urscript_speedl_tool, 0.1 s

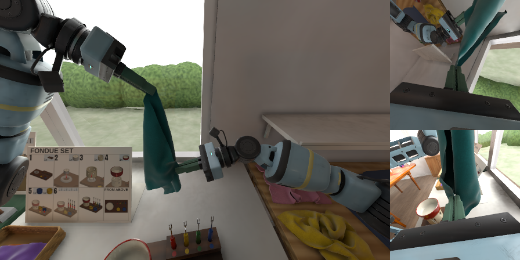R -47 297 295, -96 28 -8, -9 -3 100, 2. L -109 63 316, 70 63 32, -61 31 73, 2. Base. Head 0 29. Camera 575, 0 48 88, 100 0 0

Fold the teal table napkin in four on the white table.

speedl(in_tool([0.006, 0.033, -0.040, -0.10, -0.27, -0.02]), a=5) # right
rq_move(254) # right
speedl(in_tool([-0.013, 0.022, 0.019, -0.42, -0.18, -0.38]), a=5) # left
rq_move(255) # left
set_base([0.000, 0.000, 0.00])
set_head([0.00, 0.00])
